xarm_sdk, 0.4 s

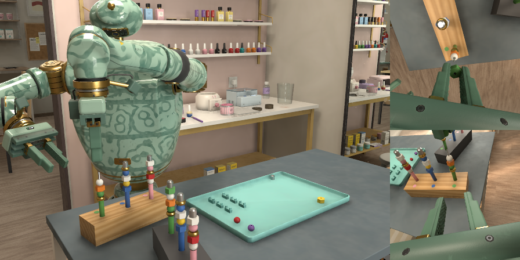R 602 -20 143, 39 77 -50, 89 -45 1, 30. L 665 102 188, -1 -1 -100, 95 31 -1, 16. Base. Camera 1378 374 410, -97 -9 -23, -9 100 -1
right.set_servo_cartesian([602.2, -20.2, 142.5, 179.0, -60.3, 64.3])
right.set_gripper_position(230)
left.set_servo_cartesian([665.0, 102.1, 188.1, -179.2, 0.1, 108.3])
left.set_gripper_position(124)
base.move(0.0, 0.0, 0.0)

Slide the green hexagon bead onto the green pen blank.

right.set_servo_cartesian([602.1, -20.0, 142.5, 179.0, -60.3, 64.3])
left.set_servo_cartesian([662.3, 102.8, 169.6, -179.2, 0.0, 108.3])
left.set_gripper_position(0)
base.move(-0.1, 0.0, 0.0)
